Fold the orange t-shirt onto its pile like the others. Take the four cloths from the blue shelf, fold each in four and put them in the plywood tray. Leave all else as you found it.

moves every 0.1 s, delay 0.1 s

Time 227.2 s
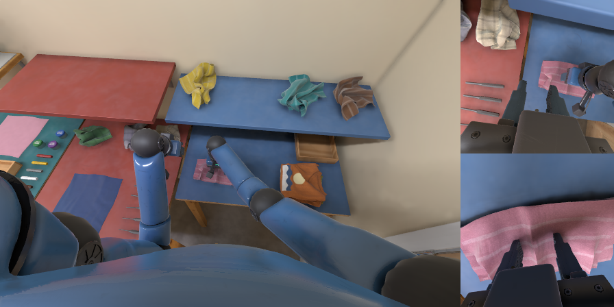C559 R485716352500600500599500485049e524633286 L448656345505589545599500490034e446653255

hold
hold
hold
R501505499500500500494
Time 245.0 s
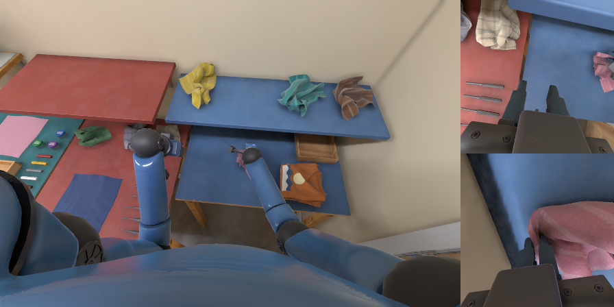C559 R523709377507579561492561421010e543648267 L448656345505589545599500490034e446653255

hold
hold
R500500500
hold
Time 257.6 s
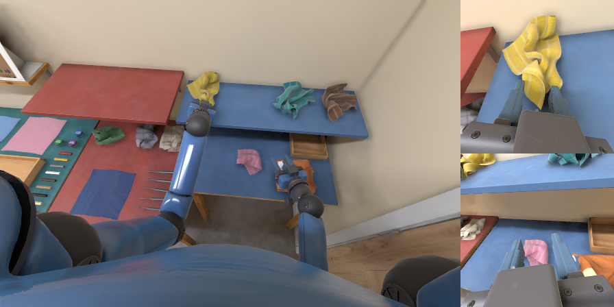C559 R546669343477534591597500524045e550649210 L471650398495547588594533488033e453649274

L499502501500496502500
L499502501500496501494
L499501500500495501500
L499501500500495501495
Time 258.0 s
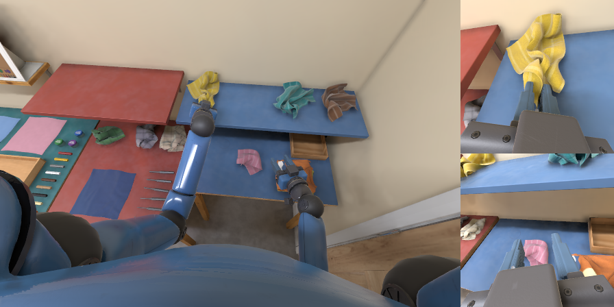C559 R546669343477534591597500524045e550649210 L470651398488547588594535494014e454649275

L499501500500496501500
L499501500500496502492
L499500500500496502500
L499500500499496501500
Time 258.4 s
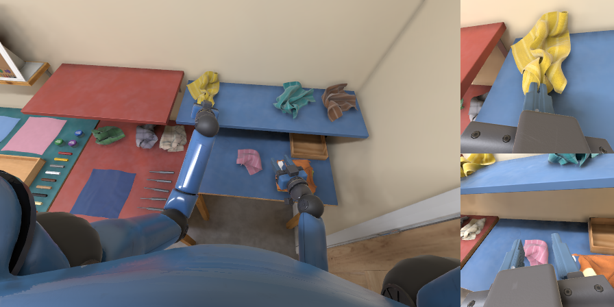C559 R546669343477534591597500524045e550649210 L470651398482546587593537500002e455649276

hold
hold
hold
hold
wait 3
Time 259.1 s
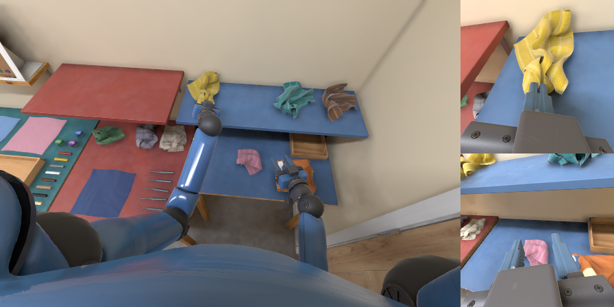C559 R546669343477534591597500524045e550649210 L469651399479547586593537502002e456648277

L500493499499502503500
L500485498498505506500
L501476498498509508500
L501470497498511510500
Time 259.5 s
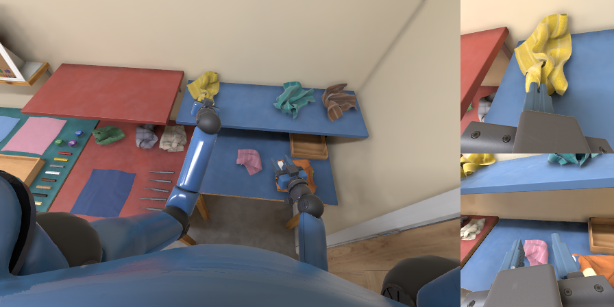C559 R546669343477534591597500524045e550649210 L470647398481547586590543497002e456648277

L501468496498512512500
L502469496499512512500
L504470496500512512500
L504471496501512512500
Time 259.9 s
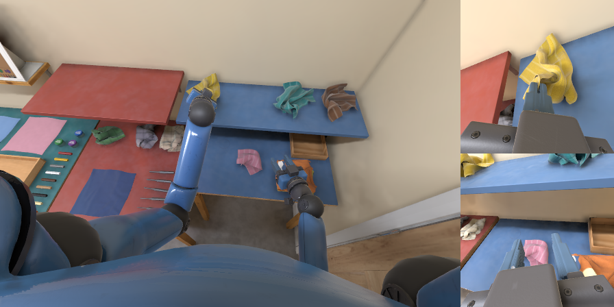C559 R546669343477534591597500524045e550649210 L470633396488547588579558480002e456647280

L504472496502511513500
L504473495502511513500
L504472495503511513500
L503472495503510513500
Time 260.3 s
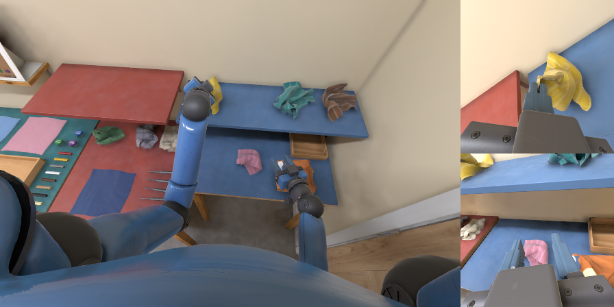C559 R546669343477534591597500524045e550649210 L472621394495542590562572469002e456646282

L503472494504510513500
L503471494504510513500
L503470493504509514500
L503469491504509514500
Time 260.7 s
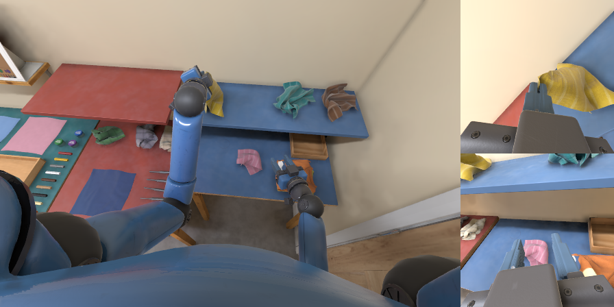C559 R546669343477534591597500524045e550649210 L474608392501537593541585466002e457645285

L503466490505508514500
L502464490505507513500
L503463490505507512500
L504462490505507511500
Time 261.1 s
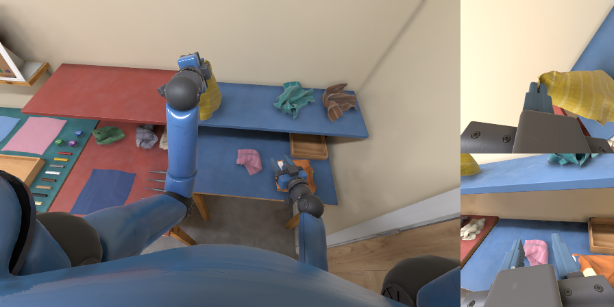C559 R546669343477534591597500524045e550649210 L475590387506530595515594469002e459641292

L504462489504506510500
L504464488504505509500
L503471490504504507500
L502480492503502505500
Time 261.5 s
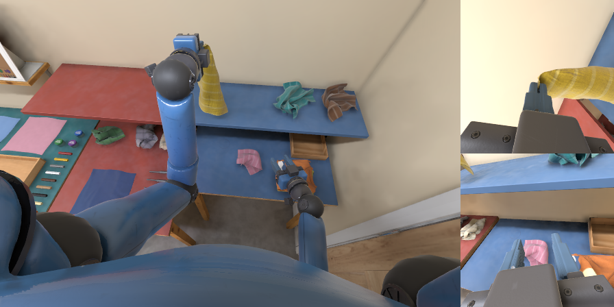C559 R546669343477534591597500524045e550649210 L477575382510525596500597475002e462636300

L501489496501501503500
hold
L500500500
hold
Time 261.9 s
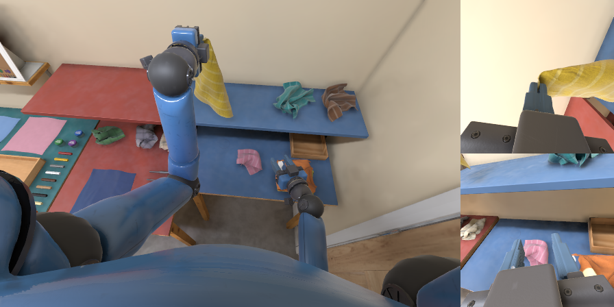C559 R546669343477534591597500524045e550649210 L477573381510525596497597476002e463634302

hold
hold
hold
hold
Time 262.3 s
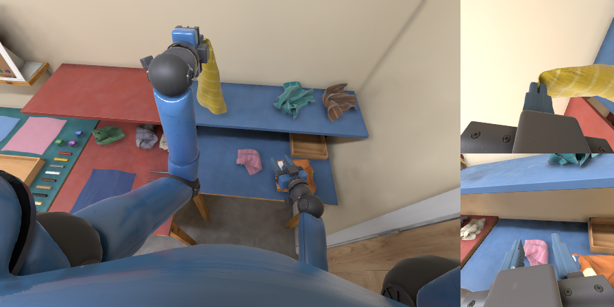C559 R546669343477534591597500524045e550649210 L477573381510525596497597476002e463634301

hold
hold
hold
hold
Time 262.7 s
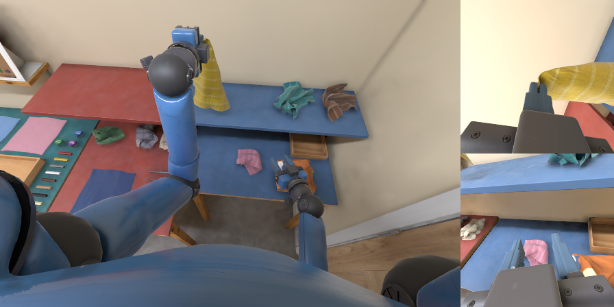C559 R546669343477534591597500524045e550649210 L477573381510525596497597476002e463634301

hold
hold
hold
hold
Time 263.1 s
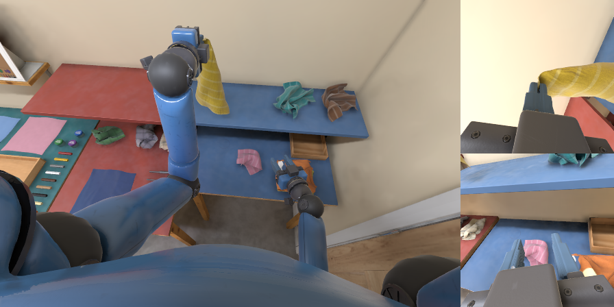C559 R546669343477534591597500524045e550649210 L477573381510525596497597476002e463634301

hold
hold
hold
hold
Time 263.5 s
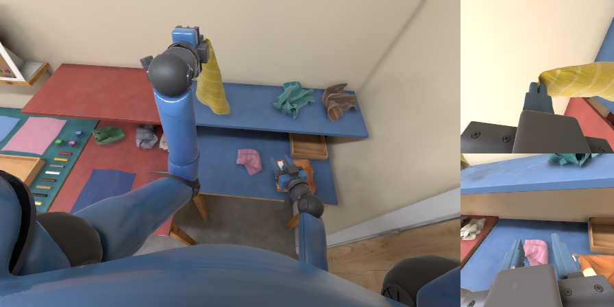C559 R546669343477534591597500524045e550649210 L477573381510525596497597476002e463634301

hold
hold
hold
hold
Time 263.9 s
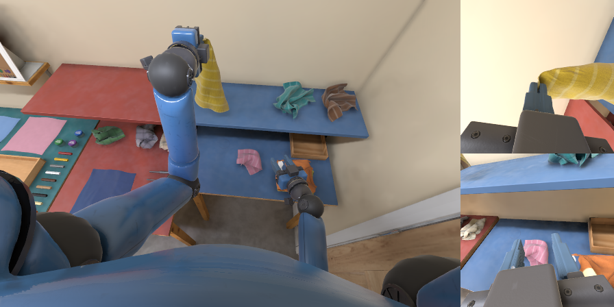C559 R546669343477534591597500524045e550649210 L477573381510525596497597476002e463634301

hold
hold
hold
hold
